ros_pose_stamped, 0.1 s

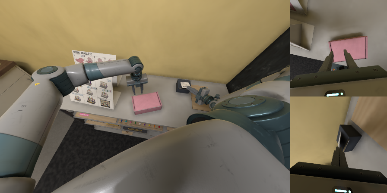R 411 -589 991, 92 -5 -38, -37 18 -91, 0. L 516 -168 1053, 3 -1 -100, -23 -97 0, 44. Base. Head -26 57. Camera 116 -34 1649, 48 -23 -84, -44 -90 0
right_pose: {position: {x: 0.4107, y: -0.5889, z: 0.9907}, orientation: {x: -0.521, y: 0.647, z: -0.370, w: 0.415}}
right_gripper: {position: 0.0003}
left_pose: {position: {x: 0.5160, y: -0.1679, z: 1.0534}, orientation: {x: 0.993, y: -0.117, z: 0.017, w: 0.001}}
left_gripper: {position: 0.0437}
base: {forward: 0.0000, left: 0.0000, turn_left: 0.000}
head: {pan: -0.451, tilt: 1.001}

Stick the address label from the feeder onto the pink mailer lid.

right_pose: {position: {x: 0.4116, y: -0.5744, z: 1.0365}, orientation: {x: -0.526, y: 0.642, z: -0.367, w: 0.419}}
right_gripper: {position: 0.0000}
left_pose: {position: {x: 0.5165, y: -0.1683, z: 1.0530}, orientation: {x: 0.993, y: -0.117, z: 0.017, w: 0.001}}
